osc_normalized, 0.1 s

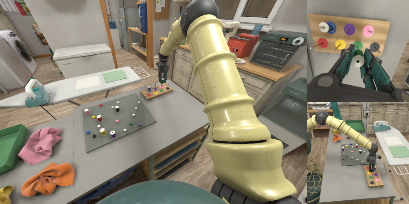R 911 -428 138, 0 0 -100, -5 -100 0, 24. Base. Camera 129 -32 626, 71 -28 -65, -37 -93 0

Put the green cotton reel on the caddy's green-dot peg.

[-0.001, -0.002, -0.021, 0.000, 0.000, 0.000, 0.99, 0.000, 0.000, 0.000]
